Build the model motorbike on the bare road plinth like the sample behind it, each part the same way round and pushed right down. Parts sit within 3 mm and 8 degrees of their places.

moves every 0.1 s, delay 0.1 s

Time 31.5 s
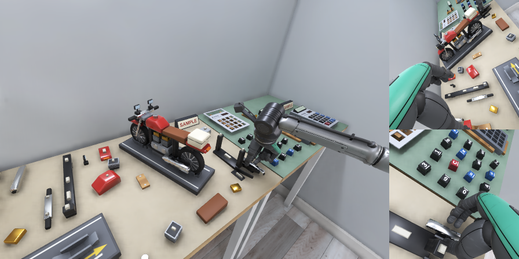C533 R554598354478597498577519561025t515525624i523565625m506565625r490540561l478540557e605546278 L404533288501600500434500425096t515512623i521394624m504394625r487393622l472396602e373532204

R499487495499499490500t500505500i500496500m501496500
R498494492499499482500t500505500m500496500
R498499494500499486500t500504500i500496500m500495500
Rt500504500i500496500m500495500
Rt500504500i500496500m500495500
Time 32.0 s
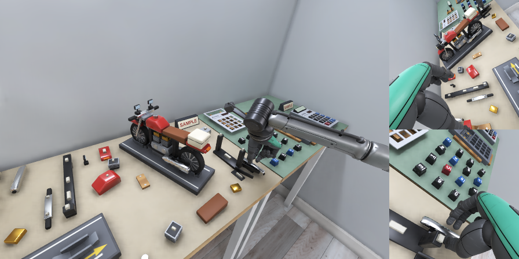C533 R554595352496600497578505562012t515532624i523560625m506559625r490540566l479539560e602545281 L404533288501600500434500425096t515512623i521394624m504394625r487393622l472396602e373532204

Rt500504500i500496500m500495500
Rt500504500i500496500m500495500
Rt500504500i500496500m500495500
Rt500504500i500496500m500496500
Rt499505500i500496500
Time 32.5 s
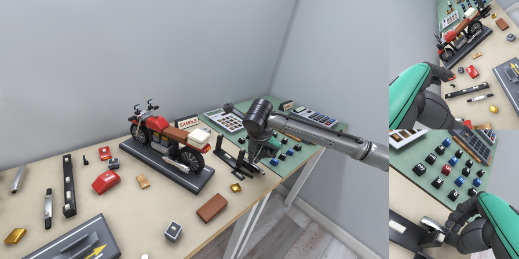C533 R554595352496600497578505562001t516538624i523555625m506552625r490540566l479539560e602545282 L404533288501600500434500425096t515512623i521394624m504394625r487393622l472396602e373532204

Rt499505500i500496500
R499502499t500503499i500499499m500498499
R498505498t501509496i499495498m499495497r500501499l500500498
R499507499t501510496r500500497
R500507500t500504499i500498500m500498499r500500497l501500497
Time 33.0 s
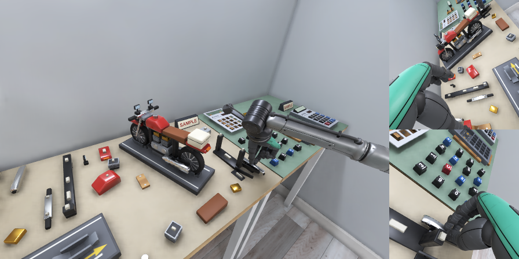C533 R554596352496600497578505562000t515542624i523550625m506550624r490540564l479540558e602546282 L404533288501600500434500425096t515512623i521394624m504394625r487393622l472396602e373532204

R500508499r500500497
R500510499499500499500r500501497l500500498
R500512499l500501498
R500513499
R500514498
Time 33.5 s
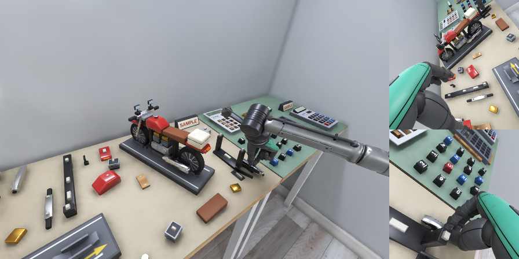C533 R554598353497600498579504562000t515541624i523549625m506549624r490541561l479540555e601547282 L404533288501600500434501425096t515512623i521394624m504394625r487393622l472396602e373532204

R500516498
R499518498
R499518498
R499519498t501512496i499498499m499497499
Rt502520492i498495498m499494497r500501499l500500499
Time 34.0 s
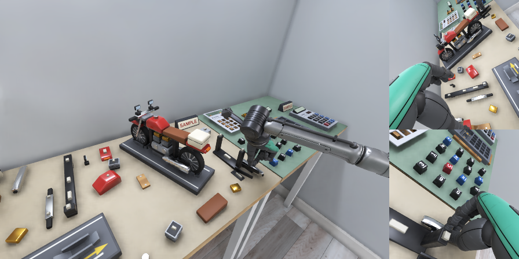C533 R554598353497600499579503562000t515540625i523547624m506548623r490541560l479541555e601547283 L404533288501600500434501425096t515512623i521394624m504394625r487393622l472396602e373532205

Rt503522490i498494497m499493496r500501498l500500498
R499519497r500501497
Rt503520492m500493497l500501498
Rt503520492r500501498l500501498
hold
Rt503519492i499495498m499493497 Li499500500m500507500r500502500
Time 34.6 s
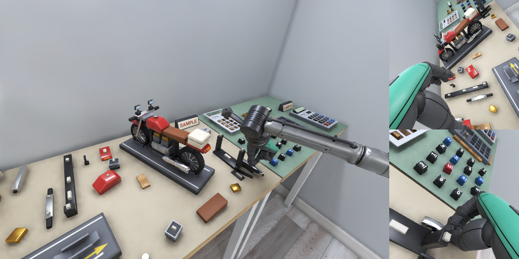C533 R554598353497600499579503562000t515542624i522547623m506547623r490542557l478542552e601547283 L404533288501600500434501425096t515512623i521394624m504394625r487393622l472396602e373532205

Rt502514495i499498500m499496499 Li497500500m500533494r500520501l501508504
Rt501508497i500500501m499498500r500500501l501500501 Li495500500m501555473r501552487l503537506
Rt501507498i500501501m500500501r500499503l501499502 Li495500500m502550457r502562457l507561486
Rt501509497m500499500l501499503 Lm502527461r502541447l506553460
Rt502511496i500500499 Ll505526456
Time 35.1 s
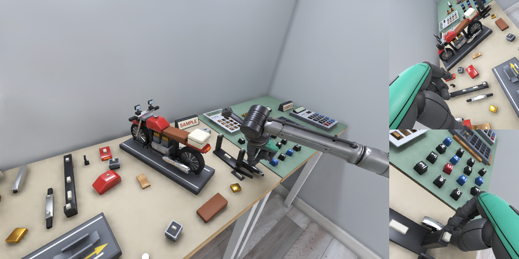C533 R554598353497600499579503562000t514540625i522547624m506547623r490542559l479541553e601547283 L404533288501600500434501425073t515512623i516395624m505453591r489456593l476449600e373532205

Rt502512496 Lm500503492r501501488l500503474
Rt502513495m499499499 Lm500500495r500500498l500500492
Rt502513495l500500499 Lm500500496r500500498l501500498
Rt502514494i500498500m500498499r500500499 Lr500499497l500500496
Rt502515494m500495499 Lr500500498l500499497
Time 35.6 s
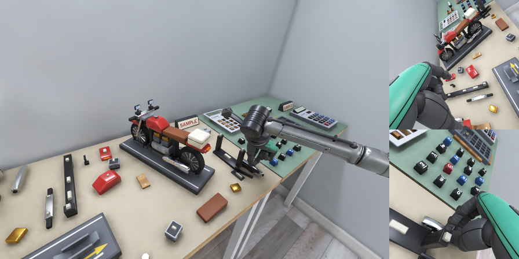C533 R554598353497600499579503562000t514541624i522548623m505547623r490542560l479541554e601547283 L404533288501600500434501425072t515512623i515395624m506456575r490460568l479462563e373532205

Rt502514495 Lr500500498l500500498
R499517497t502512496m500498499 Lr500500499l500500499
R499511497499500500500m500497499
R499502498m500499499 L501501504t500497501i500509502
R499491499t502513496m500498499 L502505508t500491502i500514502
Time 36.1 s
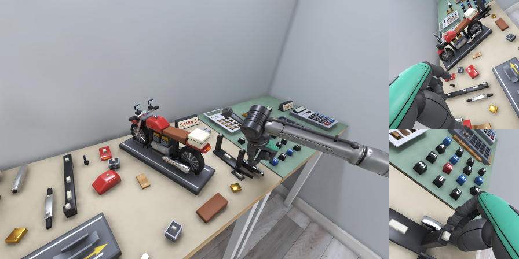C533 R554598352497600499579503561000t515542624i523548624m505547624r490542559l479540553e602547282 L405533288501600500434501425070t515512623i515397624m506457574r490460566l478461560e373532204

R499481497500497500500t502514495i499497499m500497498 L502509511500501500500t500489501i500516501
R497477486501488500500t502514495i498495498m500495498 L502513513t500488500i500512500
R496481473500479499500t502515494m500495497r499501499 L503515516501501500500t500490500i500511500
R496488467500474499500t502516493i498494497m500494497l500501499 L504519520501501499500t500489500i500512500
R495491466500471500500t502517493i498493497r500501499 L505522523501502499500t500488500i500512500
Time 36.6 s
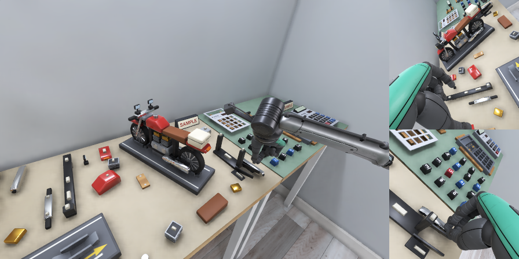C533 R552588341498600499555502583000t515544624i523550625m506548624r490542558l478541553e609544274 L406541297502600501432502426038t515492625i515421626m506457574r490460566l478461560e373533209

R495486469499469500500t502518492m499493496r500500499 L505524525501502500500t500489500i500512500
R496478475499468500500t501514494i498494497m499495497r500501498l500501498 L505524526501502500500t500490500i500512500
R497473482500468500500t501504498i500499499m500499500r500501498 L504524526501503499500t500491500i500506500
R498470487500468500500t500500499i500501500m501502501l500500499 L505525526501503499500t500490500i500505500
R499468491500467500500r500499501l501499501 L505525526501503499500i500502500
